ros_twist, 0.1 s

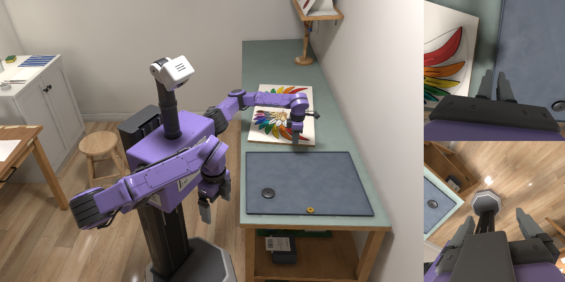R 377 -196 1151, 0 0 -100, 0 -100 0, 94. L 344 512 933, 0 1 -100, 45 -89 -1, 16. Base. Camera 785 -734 1893, -49 64 -59, 82 56 -6

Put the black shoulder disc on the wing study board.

right_twist: {linear: {x: 0.000, y: 0.000, z: 0.000}, angular: {x: 0.00, y: 0.00, z: 0.00}}
right_gripper: {position: 0.094}
left_twist: {linear: {x: 0.067, y: -0.259, z: -0.008}, angular: {x: -0.05, y: 0.03, z: 0.06}}
left_gripper: {position: 0.016}
cmd_vel: {linear: {x: 0.000, y: 0.000}, angular: {z: 0.00}}
